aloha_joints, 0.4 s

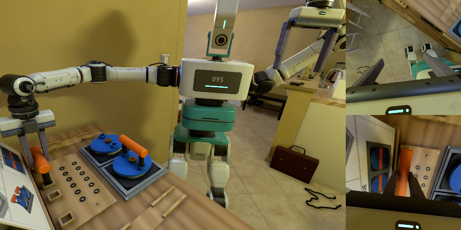R joints 93 79 -95 65 -89 88 -64, 416 -635 890, 0 0 -100, -76 65 0, 31. L joints 156 44 -104 98 142 -115 60, 294 220 1249, 0 0 -100, 0 -100 0, 128. Torso joints 330. Base. Camera 866 -182 1272, -93 0 -37, -3 100 7
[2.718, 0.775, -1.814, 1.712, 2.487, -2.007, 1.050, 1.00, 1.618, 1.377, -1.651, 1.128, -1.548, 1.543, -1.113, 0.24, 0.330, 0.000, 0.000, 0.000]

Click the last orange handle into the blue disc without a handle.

[2.719, 0.776, -1.813, 1.713, 2.487, -2.007, 1.050, 1.00, 1.732, 1.439, -1.570, 1.254, -1.601, 1.727, -1.051, 0.16, 0.330, 0.000, 0.000, 0.000]
